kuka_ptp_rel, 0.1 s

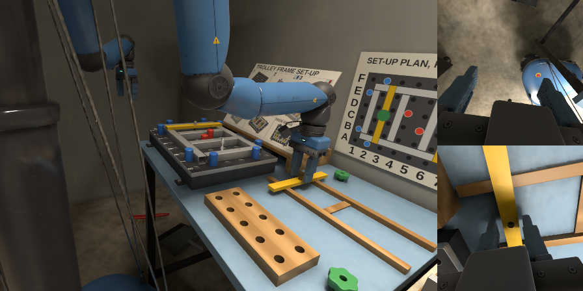R joints 27 2 91 0 -93 -3, 409 -380 39, 0 0 -100, -40 -92 0, 37. L joints 35 13 94 0 -107 -35, 433 464 132, 0 0 -100, 0 -100 0, 94. Torso joints 832. Base. Camera -244 -519 331, 78 52 -34, 58 -81 9

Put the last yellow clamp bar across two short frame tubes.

R: PTP_REL {A1 0.00, A2 0.04, A3 -1.35, A4 0.01, A5 1.30, A6 0.00}
